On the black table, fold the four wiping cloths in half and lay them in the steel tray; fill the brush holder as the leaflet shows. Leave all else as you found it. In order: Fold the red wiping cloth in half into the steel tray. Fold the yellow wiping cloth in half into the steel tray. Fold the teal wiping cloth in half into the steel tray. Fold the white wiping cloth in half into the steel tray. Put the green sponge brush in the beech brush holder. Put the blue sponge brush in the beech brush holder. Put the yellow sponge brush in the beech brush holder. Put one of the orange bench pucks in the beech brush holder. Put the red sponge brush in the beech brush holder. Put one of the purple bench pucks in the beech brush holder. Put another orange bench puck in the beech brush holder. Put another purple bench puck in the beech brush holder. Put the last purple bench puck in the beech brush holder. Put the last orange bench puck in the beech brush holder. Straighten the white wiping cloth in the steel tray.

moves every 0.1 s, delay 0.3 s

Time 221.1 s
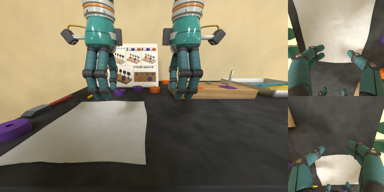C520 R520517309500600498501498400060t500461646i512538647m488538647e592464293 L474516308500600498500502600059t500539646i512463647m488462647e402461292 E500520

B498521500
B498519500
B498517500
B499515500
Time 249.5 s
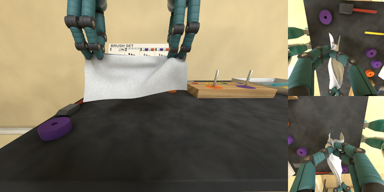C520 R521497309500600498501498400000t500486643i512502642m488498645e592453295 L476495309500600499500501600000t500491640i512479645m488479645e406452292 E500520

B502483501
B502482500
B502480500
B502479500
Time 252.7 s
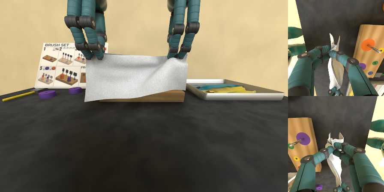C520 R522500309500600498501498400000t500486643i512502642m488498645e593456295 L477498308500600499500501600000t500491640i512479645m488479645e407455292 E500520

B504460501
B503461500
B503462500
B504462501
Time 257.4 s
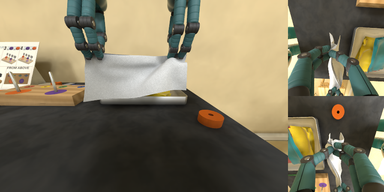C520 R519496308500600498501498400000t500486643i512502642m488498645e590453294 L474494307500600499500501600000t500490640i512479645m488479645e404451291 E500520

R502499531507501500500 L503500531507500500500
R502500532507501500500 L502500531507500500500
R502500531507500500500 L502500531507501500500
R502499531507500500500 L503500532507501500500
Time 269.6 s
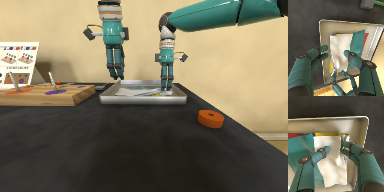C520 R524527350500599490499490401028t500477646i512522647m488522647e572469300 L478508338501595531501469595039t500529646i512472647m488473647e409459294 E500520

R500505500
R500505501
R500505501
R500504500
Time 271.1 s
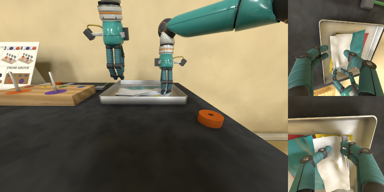C520 R524531351500599490499490401023t500480646i512520646m488520647e571471300 L478508338501595531501469595039t500529646i512472647m488473647e409459294 E500520

R500502500
hold
Ri500502501
hold
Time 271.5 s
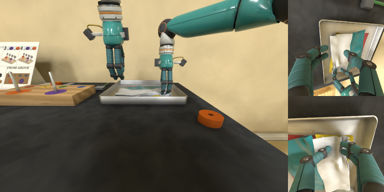C520 R524531351501599490499490401023t500480646i512519646m488520647e571471300 L478508338501595531501469595039t500529646i512472647m488473647e409459294 E500520

R500501500
hold
R500501500i500501500
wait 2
R500502500498500500500
R500503501494500500500
R499503502492500500500
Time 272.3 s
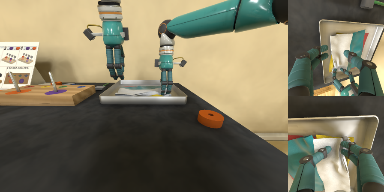C520 R524532351501599490499490401024t500480646i512520647m488520647e571472300 L478508338501595531501469595039t500529646i512472647m488473647e409459294 E500520

R499502501492500500500
R500502500494500500500t500499500i500499500
R500502500497500500500i500499500
hold
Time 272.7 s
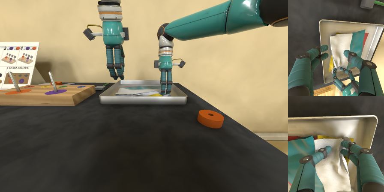C520 R524533352500598481499481402023t500480645i512520647m488520647e566472300 L478508338501595531501469595039t500529646i512472647m488473647e409459294 E500520

hold
Rt500498501
R501503500
Rt500497501
Ri500501500
hold
Rt500496501
hold
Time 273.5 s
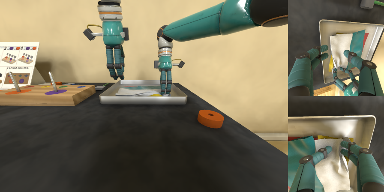C520 R524533352500597477499477403023t500480645i512520647m488520647e562472301 L478508338501595531501469595039t500529646i512472647m488473647e409459294 E500520

hold
R501502499t500494502i500501500m500501500
R501502498502500500500i500502500
R500503497503500500500t500492501i500504500m500503500
R501503497503500500500t500492501i500504500
R501502497502500500500t500490501i500506500m500504500
R501503498502500500500t500491501
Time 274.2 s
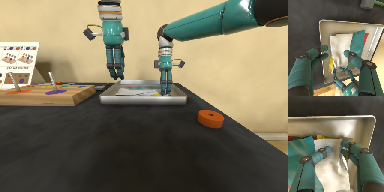C520 R524532351500598479499479402025t500479645i512521647m488520647e563472301 L478508338501595531501469595039t500529646i512472647m488473647e409459294 E500520

R500503498502500500500t500490501i500506500m500504500
R501503497502501500500t500491501i500505500
R501503497502500500500t500490501i500506500m500504500
R501503498502500500500t500491500i500502500
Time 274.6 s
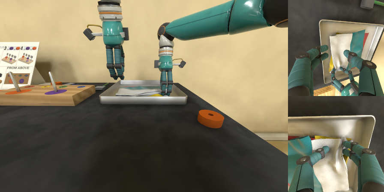C520 R524532350500599484499484401037t500472645i512527646m488525647e569473300 L478508338501595531501469595039t500529646i512472647m488473647e409459294 E500520

R501503499i500499500
Rt500497500i500499500m500499500
Rt500506499i500496499m500495499
Rt500514498i500492499m500490498
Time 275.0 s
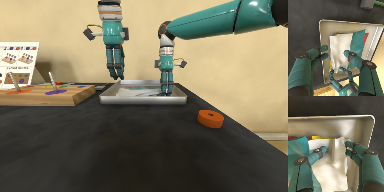C520 R524532351500599487499487401046t500466645i512531646m488528647e572472302 L478507340501595531500469595039t500529646i512472647m488473647e409458296 E500520

Rt500520495i500487497m500486496
Rt500515497i500490498m500489497
R500500499t500507499i500494499m500493499
Rt500500502i500498501m500498501
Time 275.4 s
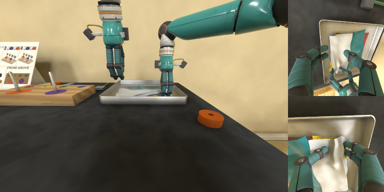C520 R524533349500599486499486401028t500477643i512524645m488520645e572473300 L478508338501595531501469595039t500529646i512472647m488473647e409459294 E500520

Rt500498502i500500501
Rt500497502i500501501m500501501
Ri500501501m500501501
Rt500498501
Rt500498501i500501501m500501501
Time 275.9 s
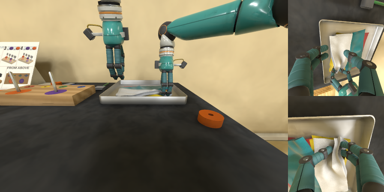C520 R524533349500599486499486401017t500482643i512518645m488514645e572473300 L478508338501595531501469595039t500529646i512472647m488473647e409459294 E500520

hold
Rt500498501
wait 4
Ri500501500
R500502500501500500500m500501501
R500503500502500500500m500502501
R500503500502500500500m500504501
R500503500502500500500t500498501
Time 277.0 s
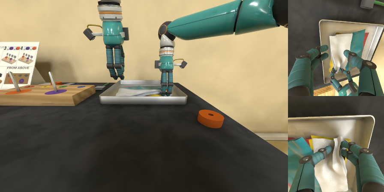C520 R524533349500599486499486401020t500480645i512520646m488516646e572473300 L478508338501595531501469595039t500529646i512472647m488473647e409459294 E500520

Ri500500501m500503500
R500504500t500497502m500503500
hold
Rt500496502
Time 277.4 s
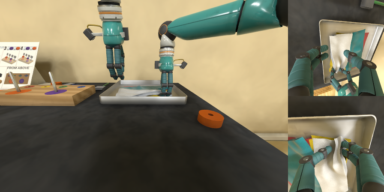C520 R524533349500599490499490401021t500481644i512520646m488518647e573473299 L478508338501595531501469595039t500529646i512472647m488473647e409459294 E500520

Rt500495502m500502500
hold
Rt500494502
hold
Rt500493502
hold
Rt500493502
Rt500493502
Rt500491502i500501500m500502501
R501504500500500500500t500481501i500511500m500512501
R501504499501500500500t500470500i500523499m500523500
Rt500468499i500525499m500525499
R500505498500500500500t500474498i500515499m500512499
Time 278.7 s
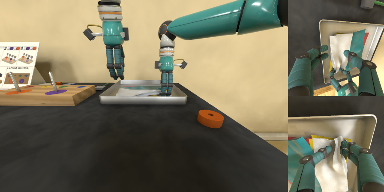C520 R524533351500600490499490400023t500480645i512520647m488520646e574473302 L478507340501595531500469595039t500529646i512472647m488473647e409458296 E500520

R500505498500500500500t500483498i500503500m500501500
R501504499500500500500t500492499i500497501
R501503499500500500500t500498500
R501503499500500499500t500503501m500498500
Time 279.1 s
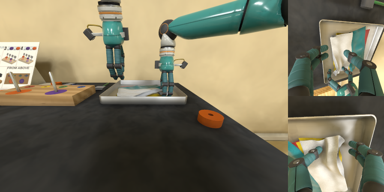C520 R524533350500600492499492400073t500452645i512542646m488543646e575473301 L478507340501595531500469595039t500529646i512472647m488473647e409458296 E500520

R501503499500500499500t500506502
R500502498500500500500t500509502
Rt500511502
R501503498500500500500t500511501
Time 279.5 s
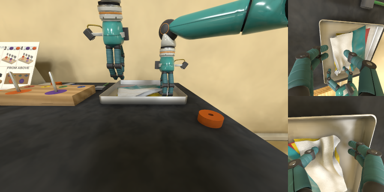C520 R524534348500600494499494400076t500446644i512539647m488539647e576473299 L478508338501595531501469595039t500529646i512472647m488473647e409459294 E500520

R501501498t500510501
R500498498t500509500
R500493500t500507500
R500487502
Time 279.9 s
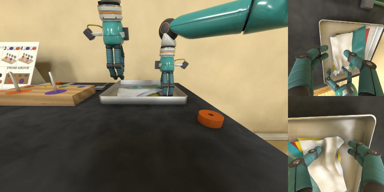C520 R524533348500600496499496400067t500455646i512539647m488539647e577473299 L478508338501595531501469595039t500529646i512472647m488473647e409459294 E500520

R500482502t500500499
R500479502t500498500
R500477502t500497500
R500477501
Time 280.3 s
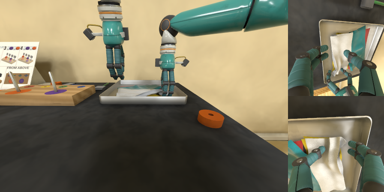C520 R524530348501600495499495400058t500463646i512539647m488539647e577472299 L478508338501595531501469595039t500529646i512472647m488473647e409459294 E500520

R500482500
R500486499
R501492499
R500497500
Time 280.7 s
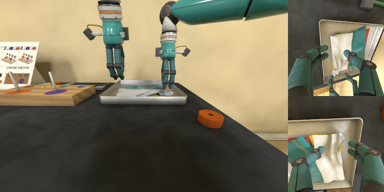C520 R524521348500600495499495400060t500461646i512539647m488539647e577467299 L478508338501595531501469595039t500529646i512472647m488473647e409459294 E500520

hold
hold
R502499498 L497499504500496500500t500501500i500499500m500499500
R504498495 L493499508500492499500t500510500i500491500m500490500
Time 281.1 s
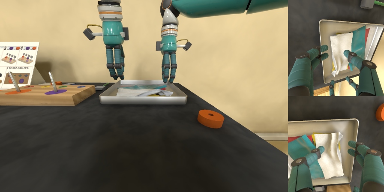C520 R524517348500600495499495400061t500461646i512539647m488539647e577465299 L478508338501595531501469595039t500529646i512472647m488473647e409459294 E500520

R506497493 L489498511499489497500t500513500i500487500m500487500
R506497490 L486498514499486496500m500488500
R507496489 L485498516499485496500
R507496489 L486498517499484496500
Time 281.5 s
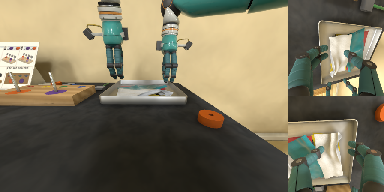C520 R525516347500600495499495400061t500461646i512539647m488539647e578465299 L476508340500595531495469595043t500530646i512471647m488471647e409459294 E500520

R508496490e513495496 L486497517499484495500
R507496490 L486497516499484495500t500501500
R507495490 L485497516500484496500
R507496489 L485497516500485496500
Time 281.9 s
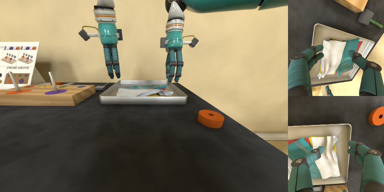C520 R528514342501600495499495400061t500461646i512539647m488539647e585464297 L469506348499596528469473591065t500541646i512460647m488459647e407459293 E500520

R507496489 L486497516499485496500
R508496490 L486498516499484496500
R508496490 L486499516499484496500
R508497489500500500500 L486500516499484496500
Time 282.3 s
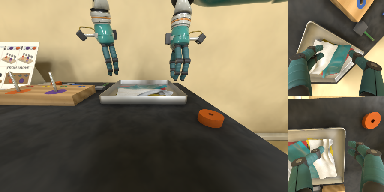C521 R527515334501600495499495400061t500461646i512539647m488539647e585465291 L460508350499596527449476583065t500542646i512459647m488459647e403462290 E500520

R509498487501500500500 L487503515499485496500
R510499486 L487506515500485496500
R510500485 L487508515500484496500
R511501485501500500500 L487509515499484496500
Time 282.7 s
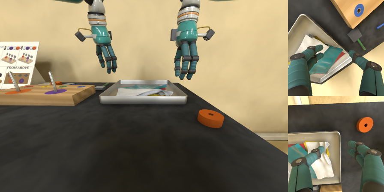C521 R530513330500600495499495400061t500461646i512539647m488539647e590465289 L453507357499597525429482568066t500542646i512459647m488459647e404462290 E500520

R512501485 L487510515499484496500
R512502485501500500500 L488510515499485496500
R511501484 L488510514500485496500
R511501484501500500500 L488510514500484496500
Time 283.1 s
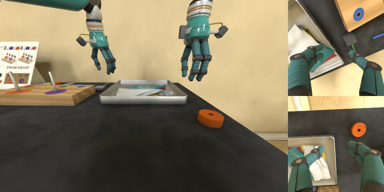C521 R535513323500600497499497400061t500461646i512539647m488539647e597465285 L448510364500597523414488550066t500542646i512459647m488459647e405464291 E500520

R511501484 L487511515499484496500
R511501485501500501500 L488510514499485497500
R509501488 L491508511500488497500
R507501491e508495492 L493505508500491498500
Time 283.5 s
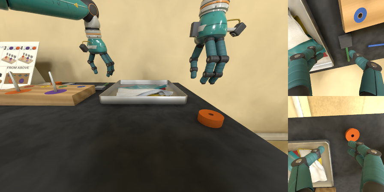C521 R540513316500600499499499400061t500461646i512539647m488539647e604465280 L442515370501598522404495528066t500542646i512459647m488459647e408467292 E500520

L496503504
R501500499
L500502500500500500500
hold
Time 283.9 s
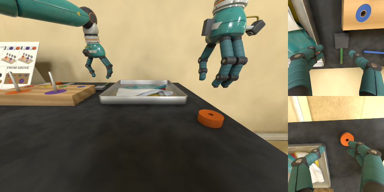C521 R544514311500600500499500400061t500461646i512539647m488539647e609464276 L438519375501598520400500509066t500542646i512459647m488459647e413468294 E500520

L499500500t500499500m500501500
L498502501500499500500
L496504502500498500500
L494507502500496500500
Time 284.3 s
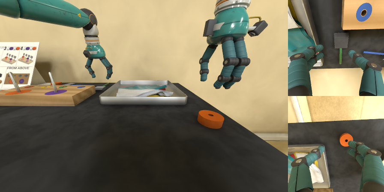C520 R548512314500600500499500400061t500461646i512539647m488539647e614461279 L442517379501598520400500508066t500542646i512459647m488459647e417466297 E500520

L492509503501495500500
L492511503501496500500
L493511503500497500500
L496513502500498500500
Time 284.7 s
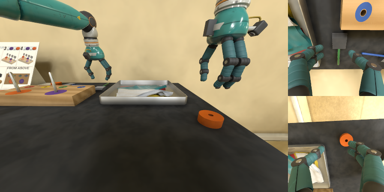C520 R548512314500600500499500400061t500461646i512539647m488539647e614461279 L439519380501598520400500503065t500541646i512459647m488460647e417467298 E500520

L498513501
L499511500
L499508500
hold
